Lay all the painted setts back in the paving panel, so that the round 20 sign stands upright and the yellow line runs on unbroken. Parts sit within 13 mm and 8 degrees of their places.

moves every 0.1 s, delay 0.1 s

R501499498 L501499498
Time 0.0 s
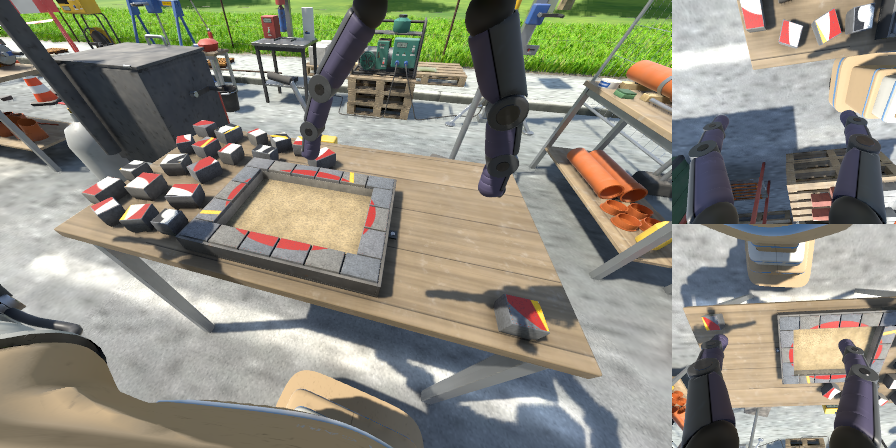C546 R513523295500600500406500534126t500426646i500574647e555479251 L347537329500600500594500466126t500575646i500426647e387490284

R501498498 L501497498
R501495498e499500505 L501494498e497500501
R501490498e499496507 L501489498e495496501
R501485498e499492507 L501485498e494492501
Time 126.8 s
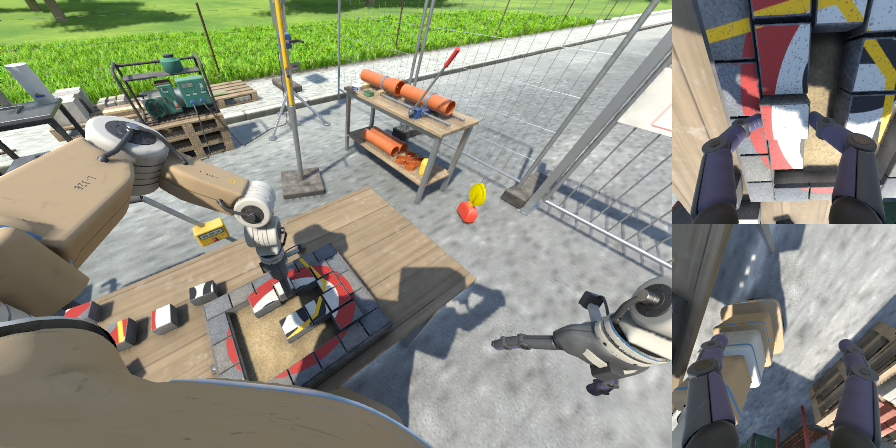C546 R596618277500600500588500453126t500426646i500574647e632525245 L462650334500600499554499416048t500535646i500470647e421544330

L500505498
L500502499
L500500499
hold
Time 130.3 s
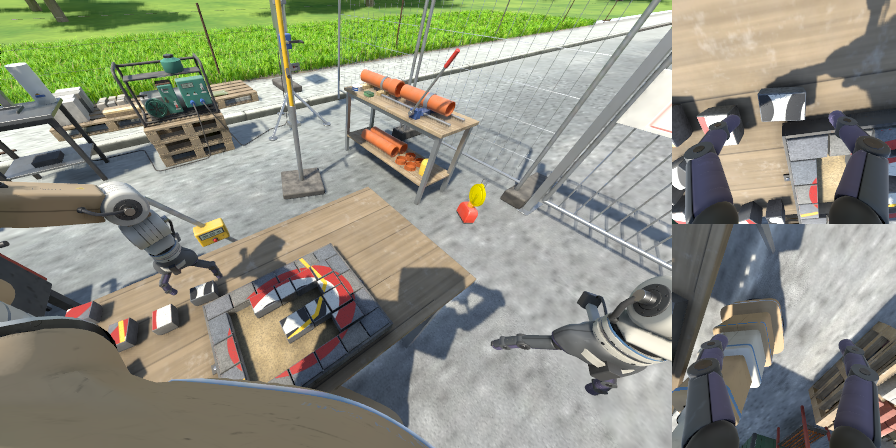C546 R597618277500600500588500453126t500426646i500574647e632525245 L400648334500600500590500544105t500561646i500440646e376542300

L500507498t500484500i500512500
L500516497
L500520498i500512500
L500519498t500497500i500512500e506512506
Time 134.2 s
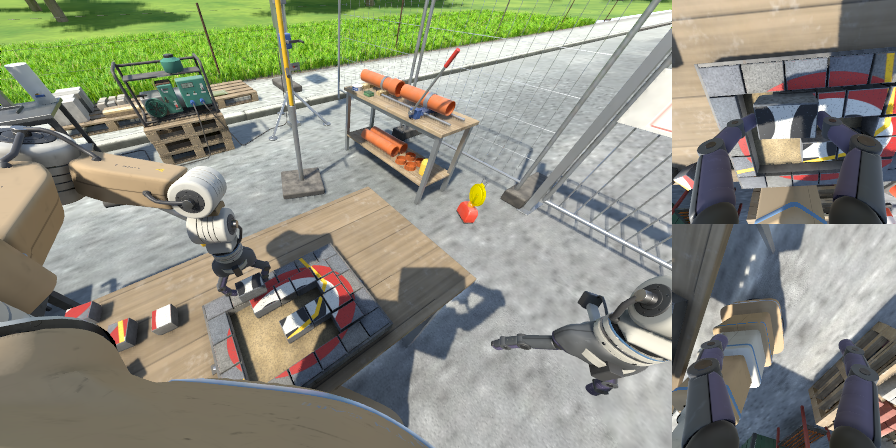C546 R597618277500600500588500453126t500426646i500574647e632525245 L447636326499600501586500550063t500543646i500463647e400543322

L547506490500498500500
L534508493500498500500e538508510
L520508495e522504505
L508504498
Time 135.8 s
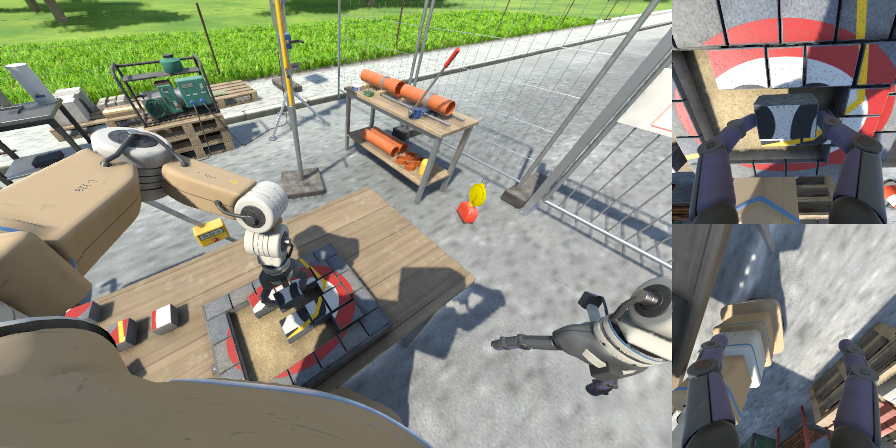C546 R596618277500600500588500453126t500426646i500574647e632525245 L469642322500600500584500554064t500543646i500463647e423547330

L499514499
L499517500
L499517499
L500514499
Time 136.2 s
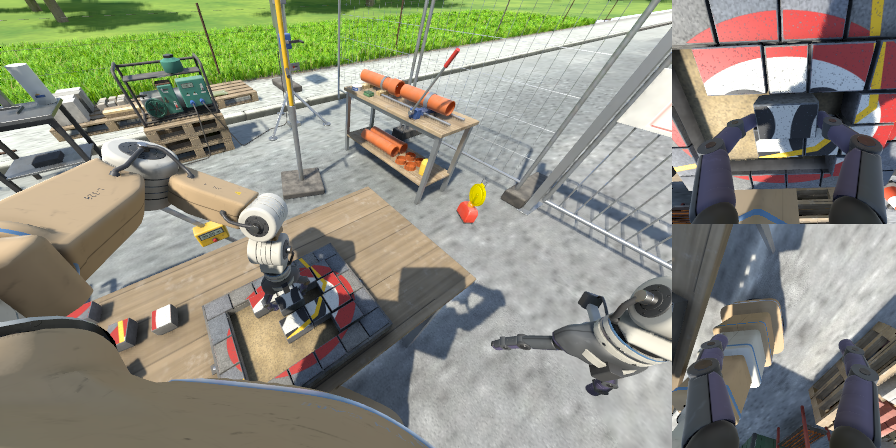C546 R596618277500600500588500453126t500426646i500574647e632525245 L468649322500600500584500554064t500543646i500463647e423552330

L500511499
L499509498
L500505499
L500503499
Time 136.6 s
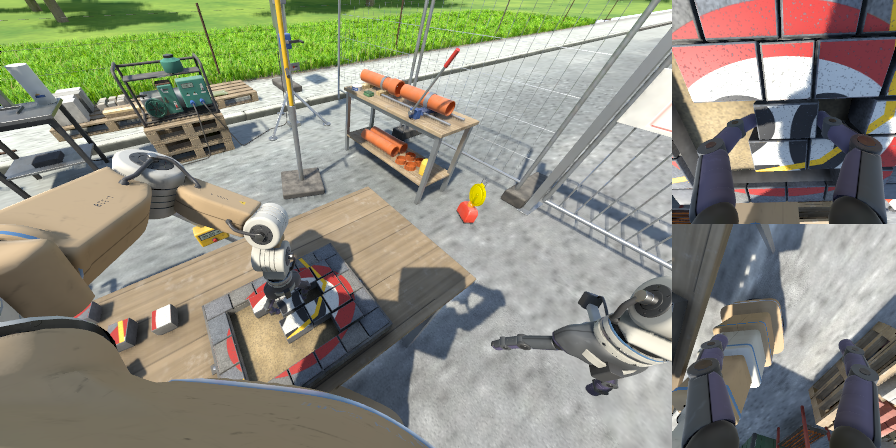C546 R596618277500600500588500453126t500426646i500574647e632525245 L468655322500600500584500554064t500543646i500463647e423556329

hold
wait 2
Lt500491499i500515497
L499497499t500497500i500505500
L499491499500501500500t500501500i500499500
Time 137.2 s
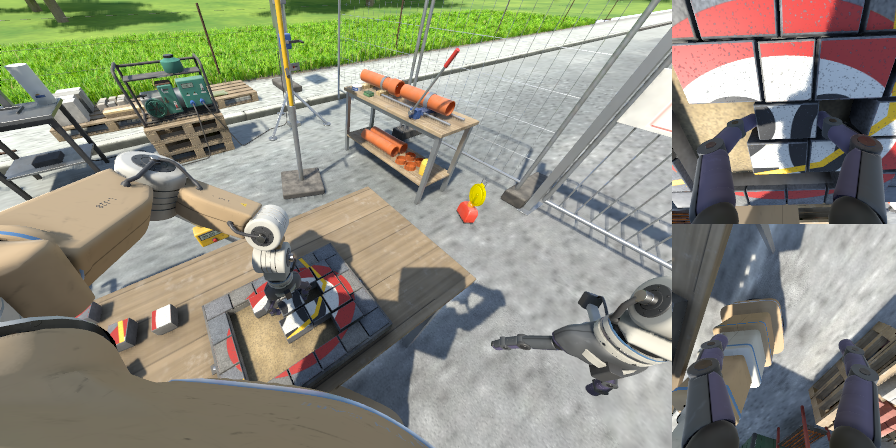C546 R596618277500600500588500453126t500426646i500574647e632525245 L469655322500600500584500554064t500544646i500463647e424557329

L499484499t500503500i500497500
L500472499t500505500i500495500
L500465499t500515500i500481500
L499468499t500511500
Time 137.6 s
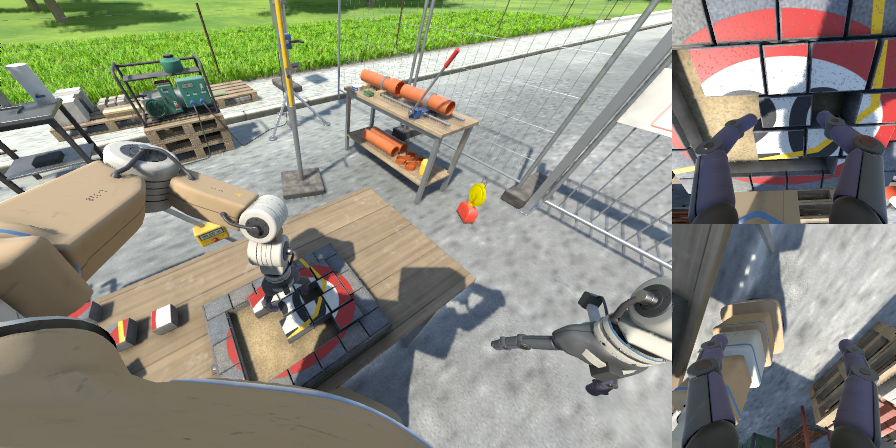C546 R596618277500600500588500453126t500426646i500574647e632525245 L469647322500600501585499553073t500549646i500459647e422553329

L499476499i500487499
L499487499
L500495499
hold
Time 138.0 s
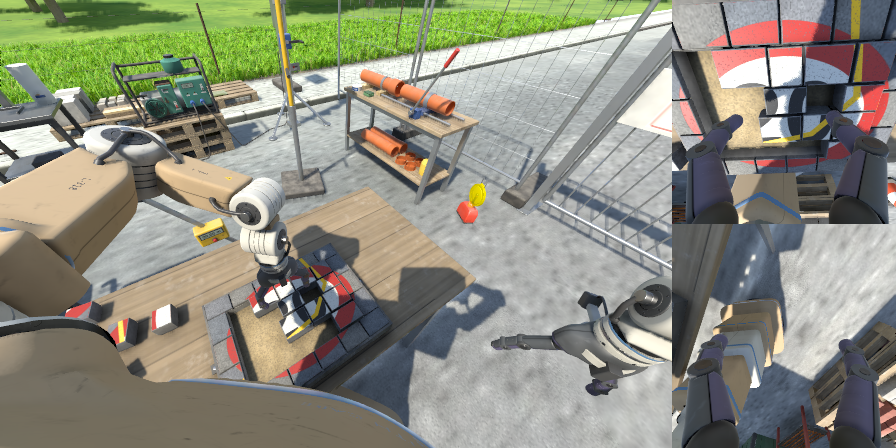C546 R596618277500600500588500453126t500426646i500574647e632525245 L468639322500600500585499553098t500558646i500443647e421547330

hold
L499499499 B500500501
B497497511
B493493527
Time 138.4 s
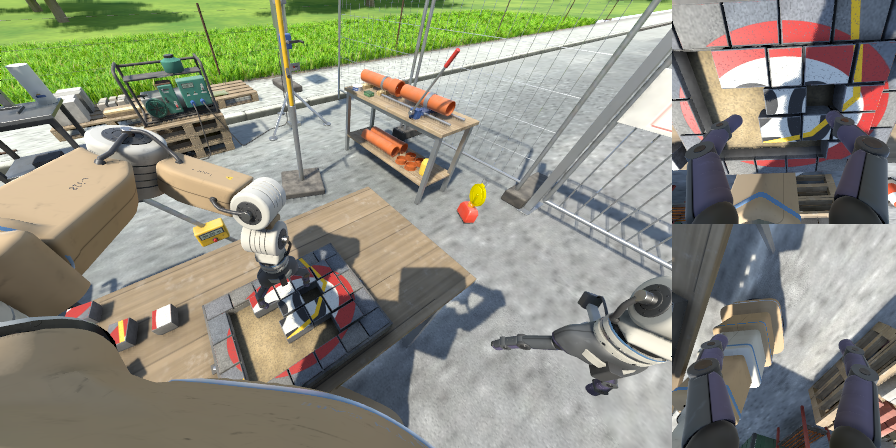C546 R596618277500600500588500453126t500426646i500574647e632525245 L468639322500600500585500553099t500558646i500442647e422547331

B489489544
B486486555
B485484560
B486485558
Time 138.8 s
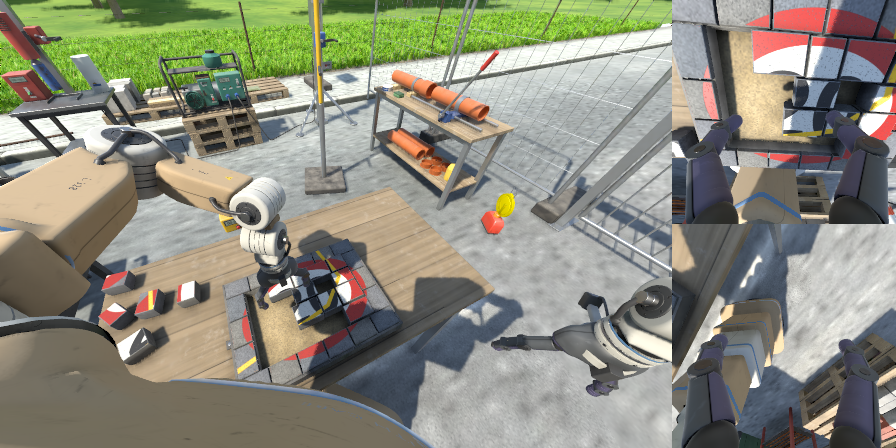C547 R596618277500600500588500453126t500426646i500574647e632525242 L468639322500600500585500553099t500558646i500442647e424547333

B489488545
B492492530
hold
hold
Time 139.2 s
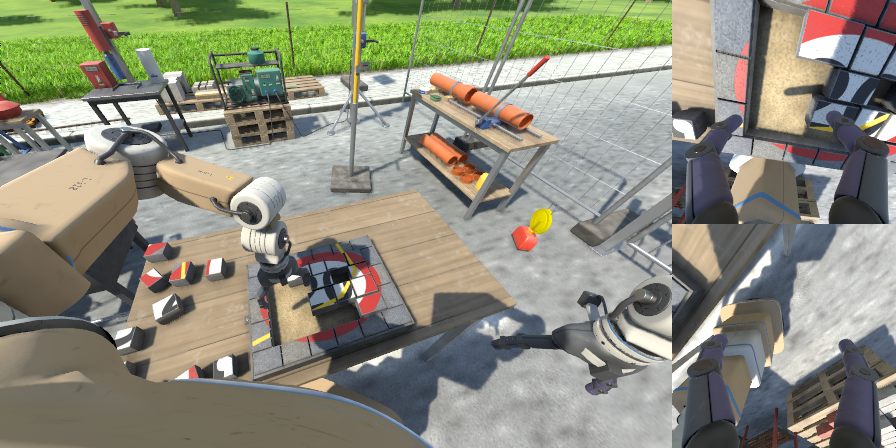C546 R597618278500600500588500453126t500426646i500574647e631525245 L468639322500600500585500553099t500558646i500442647e422547331

hold
hold
hold
L491498503500497500500e493495499
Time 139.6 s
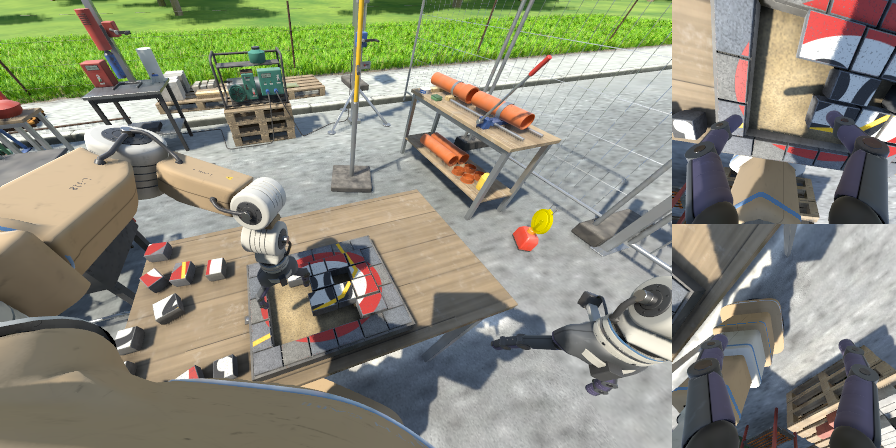C546 R596618277500600500588500453126t500426646i500574647e632525245 L468639322500600500585500553099t500558646i500442647e422547330

L480498509500493500500e483490497
L465499516500486500500e468490492
L453499522500479500500
L445499526500472500500
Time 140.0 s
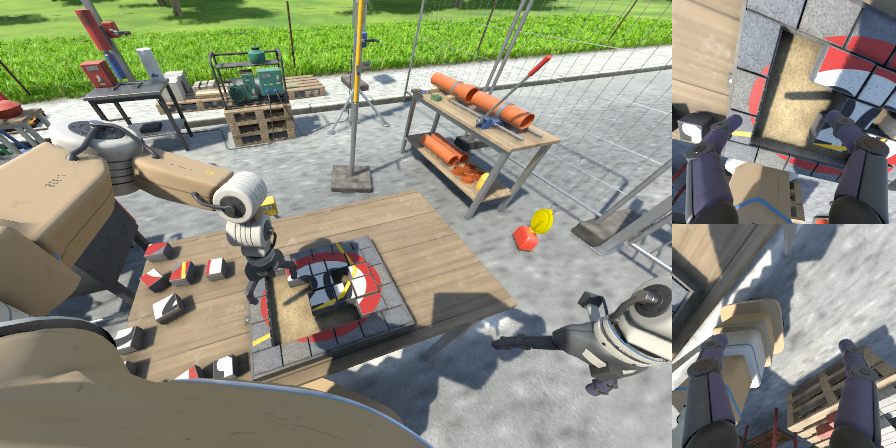C546 R596618277500600500588500453126t500426646i500574647e631525245 L457639327500600500576500565099t500558646i500442647e413544328

L442499527500467500500
L441498528500465500500
L440498529501464500500
L440500528501464501500
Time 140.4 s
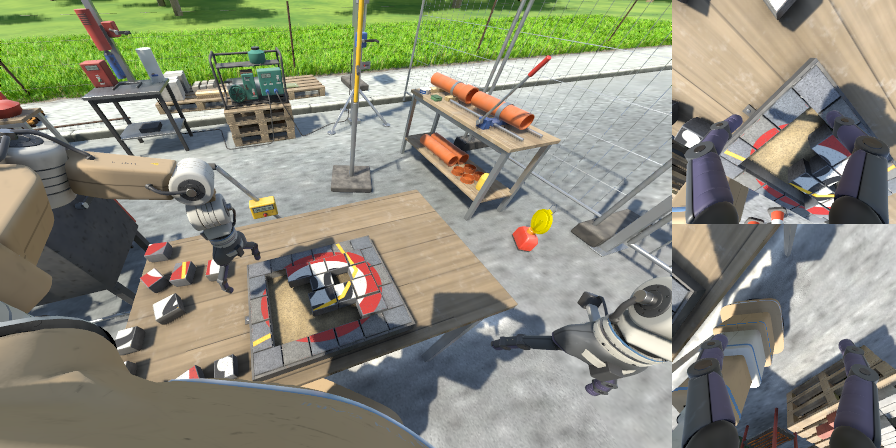C546 R597618277500600500588500453126t500426646i500574647e632525245 L433639340501600500535500594099t500558646i500442647e394542318

L442503527500467501500
L447509525500471501500
L454514522501476501500
L468516515501484501500
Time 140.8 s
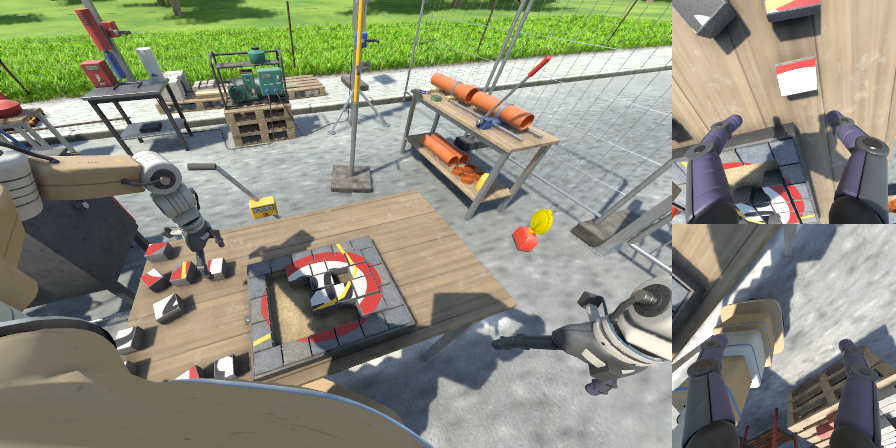C546 R597618277500600500588500453126t500426646i500574647e632525245 L408642351501600499488501599099t500558646i500442647e386543311

L483515507501491501500
L494509502501496501500
hold
hold
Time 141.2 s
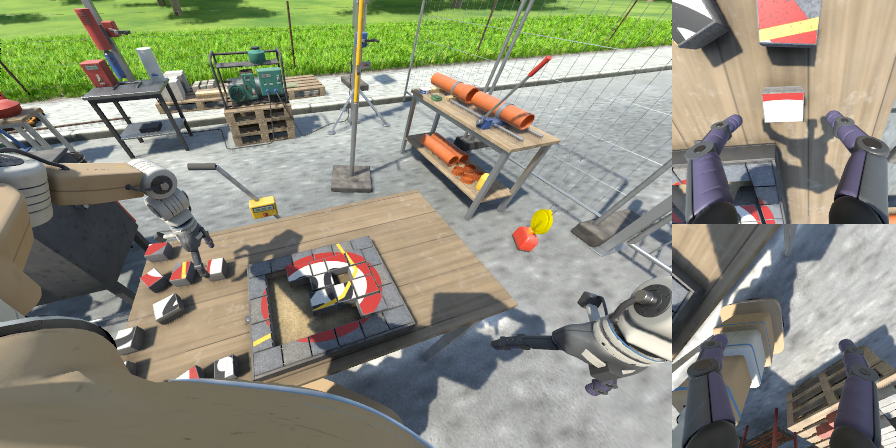C546 R597618277500600500588500453126t500426646i500574647e632525245 L401648355500600500475500597099t500558646i500442647e387546312

hold
hold
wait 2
L502498498
hold
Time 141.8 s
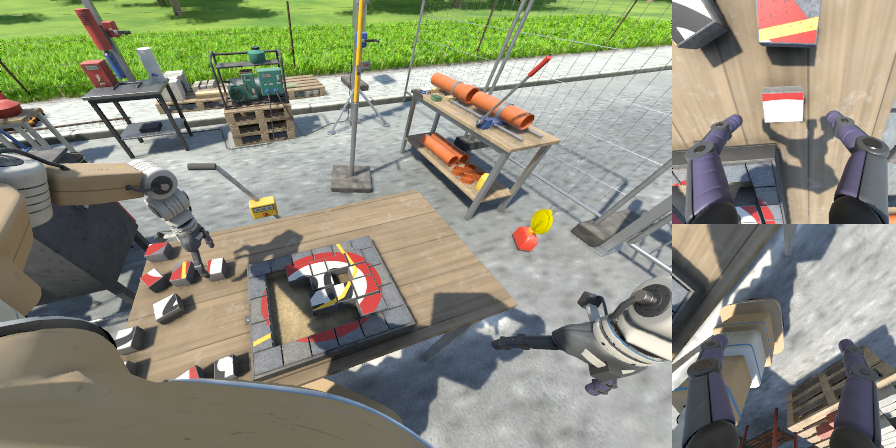C546 R597618277500600500588500453126t500426646i500574647e632525245 L401648355500600500475500597099t500558646i500442647e387546312

hold
hold
L500507499t500486500i500512500
L500516499500499499500
L501520499i500512500
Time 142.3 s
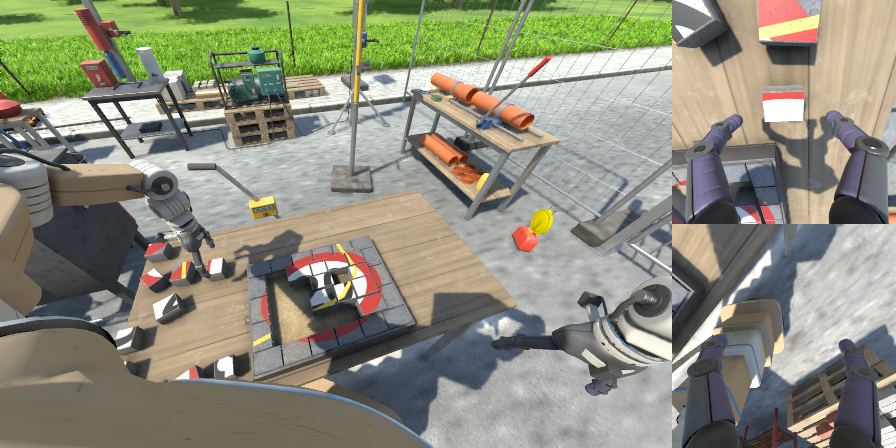C546 R597618277500600500588500453126t500426646i500574647e632525245 L401649355500600500475500597093t500555646i500445647e387547313

L501519499500500500500i500512500
L500515498t500498500i500512500
L500510498t500496500i500505500
Lt500493500i500504500
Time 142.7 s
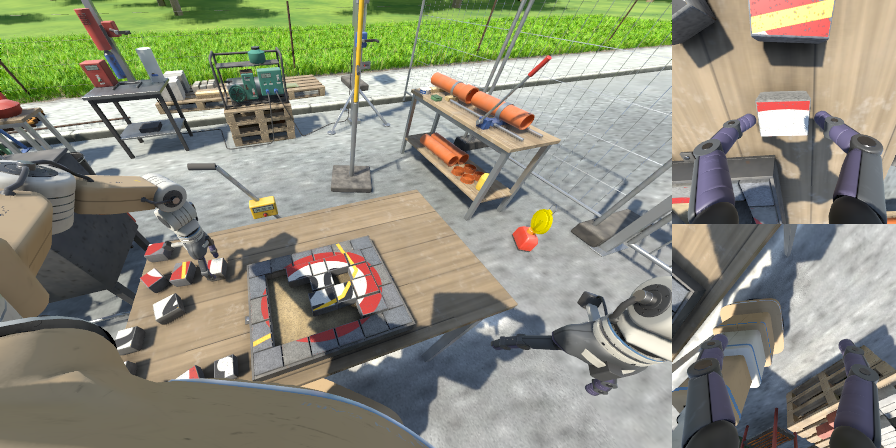C546 R597618277500600500588500453126t500426646i500574647e632525245 L401658355500600499475501597066t500544646i500461647e391552314

L501499499t500496500i500499500
Lt500495500
Lt500494499i500510499
Lt500482496i500529493
Lt500471491i500543484
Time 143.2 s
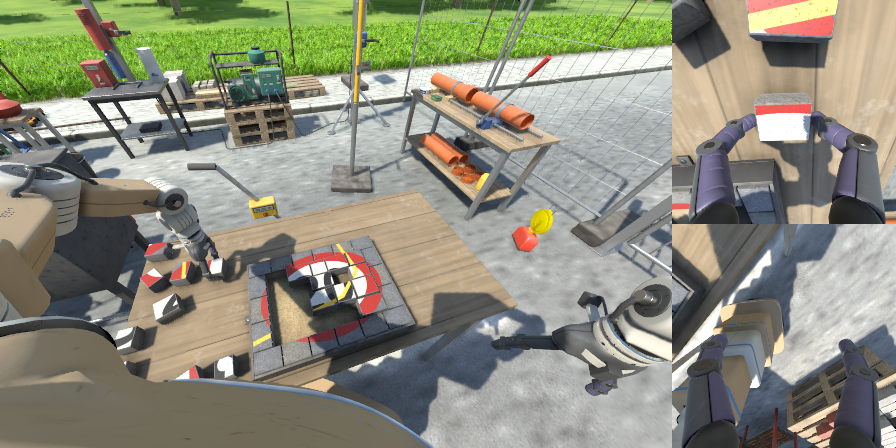C546 R597618277500600500588500453126t500426646i500574647e632525245 L401659355500600500475500597057t500537646i500464647e391552314

Lt500473492i500540485
Lt500478495i500533490
Lt500483496i500528493
Lt500486497i500524494
Lt500487498i500521496
Lt500488498i500519496
Lt500488498i500518496
L500497499
hold
Lt500487498i500519496
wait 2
L501488498
L501477498
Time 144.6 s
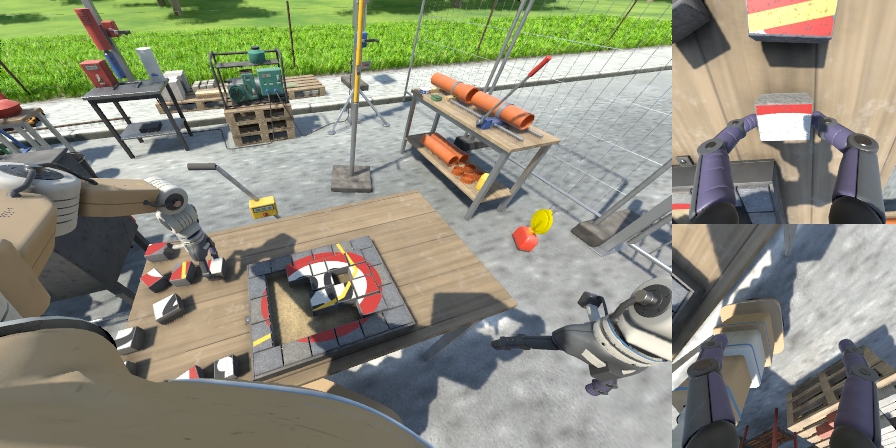C546 R597618277500600500588500453126t500426646i500574647e632525245 L401659355500600500475500597057t500537646i500464646e391552314

L501464499501499500500
L504454497500497500500
L516457491500492500500
L531465486500486500500e497485499
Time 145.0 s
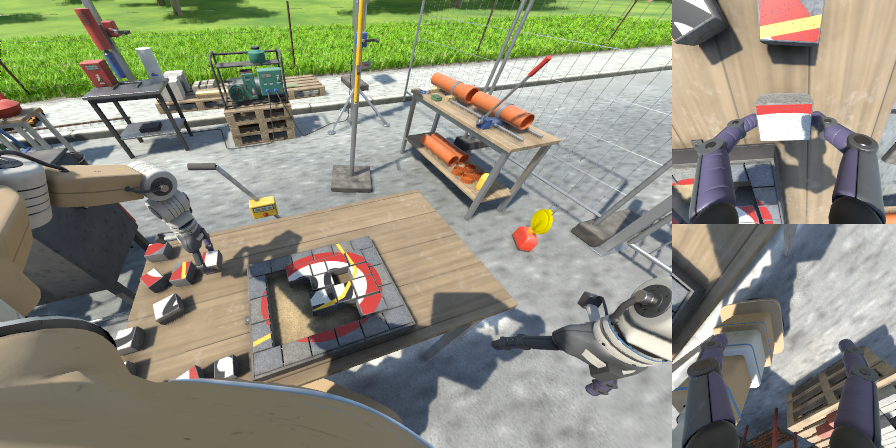C546 R597618277500600500588500453126t500426646i500574647e632525245 L402646354500600501473500596057t500537646i500464647e386546311

L545478480499480500500
L554488476499476500500
L558495474499474499500
L560497473499472499500
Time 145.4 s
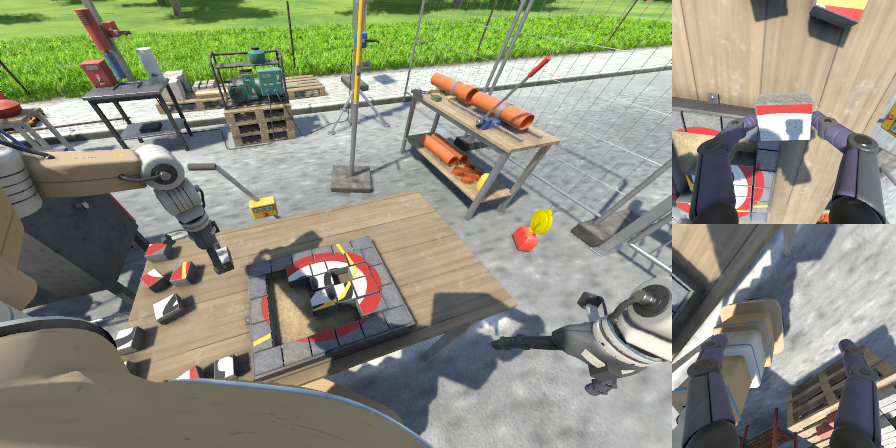C546 R597618277500600500588500453126t500426646i500574647e632525245 L419636347499600501448499585057t500537646i500464646e386542312

L559498473499470499500
L558498473499469499500e537502525
L559498473500468499500e546497527
L557497474500468500500e551495525
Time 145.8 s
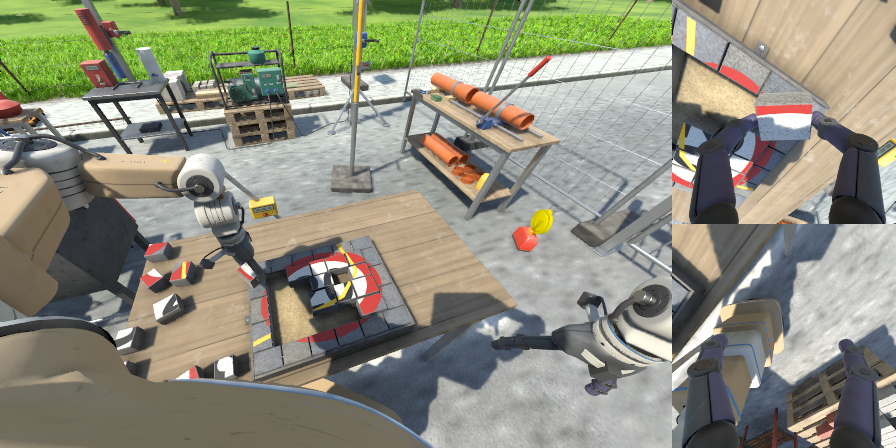C546 R597618277500600500588500453126t500426646i500574647e632525245 L445636336500600501417500555057t500537646i500464646e399545321

L559497474499468499500e558495522
L558498474499469499500e561495517
L556499474499471499500e561497511
L557500474499473499500e563497505
